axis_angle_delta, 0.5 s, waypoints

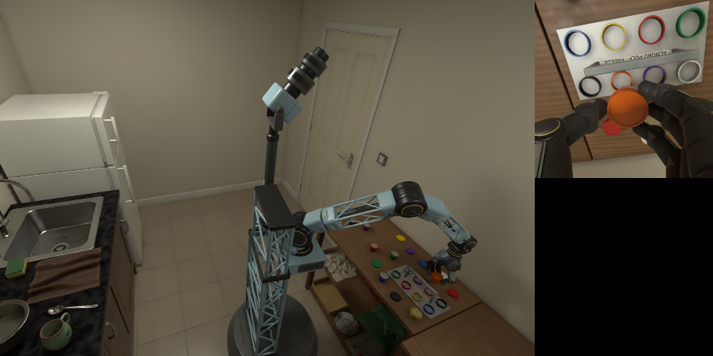R 791 -254 143, 0 1 -100, 9 100 1, 51, tips 0 -33 175, 30 26 178, 0 41 178, -30 24 177. Base. Camera -406 -870 1261, 25 81 -53, 96 -25 7

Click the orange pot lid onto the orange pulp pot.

position: -0.2 -0.9 -5.3; rotation: -0.96 0.22 -0.15 0.1; gripper: 3.7; thumb: 0.0 1.0 -0.3; index: 0.0 -0.5 -0.1; middle: 0.0 -0.8 -0.1; ring: 0.0 -0.4 -0.1
base: 0.0 0.0 0.0
